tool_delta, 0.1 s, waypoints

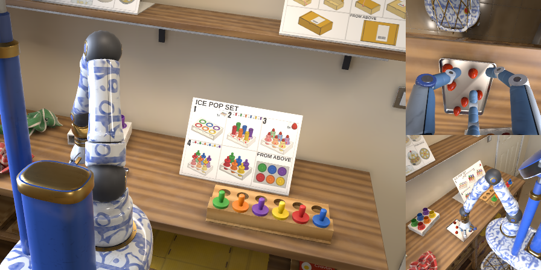R -332 895 1251, -1 100 1, -79 -1 61, 54, tips 0 -35 147, 30 17 147, -30 17 147. Base. Camera 957, 4 48 88, 100 -8 0

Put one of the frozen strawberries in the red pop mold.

R498501504500500500498t500503500i498498500m502498500 B500500500
